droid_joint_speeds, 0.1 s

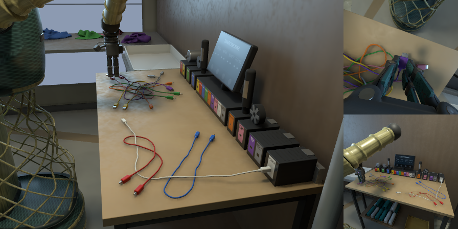R joints 115 16 58 127 -84 -56 -85, 487 64 59, 0 0 -100, -13 99 0, 19. Torso joints 660. Base. Camera 564 -1401 523, 13 89 -43, 99 -13 2

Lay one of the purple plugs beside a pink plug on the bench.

[-0.15, -0.03, -0.14, 0.06, -0.31, 0.09, 0.10, 1.00, 0.011, 0.000, 0.000, 0.00]
